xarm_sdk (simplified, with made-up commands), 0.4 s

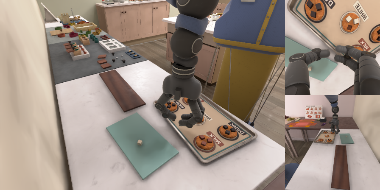R 803 -31 834, -1 1 -100, -27 96 1, 12, tips 0 -18 159, 15 17 160, -15 16 160. Camera 1164 144 1219, -60 -55 -58, -66 75 -5
arm.set_servo_cartesian([803.4, -31.1, 833.7, 179.6, -0.3, -164.1])
arm.set_gripper_position(67)
arm.move_thumb(0.0, -18.0, 158.8)
arm.move_index(15.2, 16.9, 160.3)
arm.move_middle(-15.2, 16.1, 159.9)

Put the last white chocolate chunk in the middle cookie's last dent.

arm.set_servo_cartesian([889.6, -68.8, 833.5, 179.8, -0.1, -168.2])
arm.set_gripper_position(66)
arm.move_thumb(0.0, -18.8, 158.5)
arm.move_index(15.2, 17.0, 160.3)
arm.move_middle(-15.2, 16.3, 160.1)
